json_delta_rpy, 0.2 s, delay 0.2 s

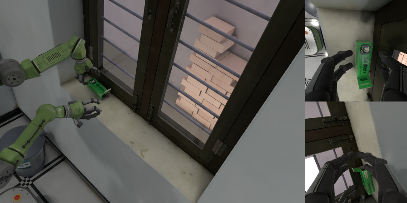R 595 -139 83, 90 -23 -37, -30 26 -92, 3, tips 18 -10 147, 18 10 147, -18 28 147, -18 -28 147. L 693 60 90, 21 -1 -98, 98 -5 21, 64, tips 18 64 146, 18 -16 146, -18 -16 146, -18 64 146. Camera 41 -814 1069, 59 38 -71, 66 -74 15

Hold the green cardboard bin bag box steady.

{"right": {"position": {"x": 0.5, "y": -0.2, "z": -0.1}}, "left": {"position": {"x": 5.8, "y": -1.5, "z": -22.9}, "grip": 0.52}}
